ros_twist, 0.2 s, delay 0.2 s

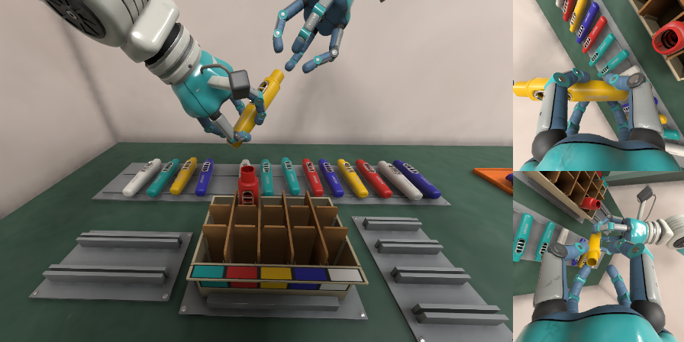R 517 -61 295, -43 56 -71, 26 83 50, 40, tips 0 -27 123, 26 0 123, 0 27 123, -27 0 123. L 471 21 194, 45 -51 -74, -88 -11 -46, 35, tips 0 22 122, 25 0 122, 0 -26 123, -25 0 122. Base. Head 0 34. Camera 166 0 305, 83 0 -56, 0 -100 0

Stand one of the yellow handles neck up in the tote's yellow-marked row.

right_twist: {linear: {x: 0.003, y: 0.000, z: -0.001}, angular: {x: 0.00, y: 0.00, z: 0.00}}
right_gripper: {position: 0.040}
right_thumb: {thumb_x: 0.000, thumb_y: 0.000, thumb_z: 0.000}
right_index: {index_x: 0.000, index_y: 0.000, index_z: 0.000}
right_middle: {middle_x: 0.000, middle_y: 0.000, middle_z: 0.000}
right_ring: {ring_x: 0.000, ring_y: 0.000, ring_z: 0.000}
left_twist: {linear: {x: -0.002, y: 0.000, z: 0.007}, angular: {x: 0.01, y: -0.03, z: 0.02}}
left_gripper: {position: 0.020}
left_thumb: {thumb_x: 0.000, thumb_y: 0.000, thumb_z: 0.000}
left_index: {index_x: 0.000, index_y: 0.000, index_z: 0.000}
left_middle: {middle_x: 0.000, middle_y: 0.000, middle_z: 0.000}
left_ring: {ring_x: 0.000, ring_y: 0.000, ring_z: 0.000}
cmd_vel: {linear: {x: 0.000, y: 0.000}, angular: {z: 0.00}}
head: {pan: 0.00, tilt: 0.00}
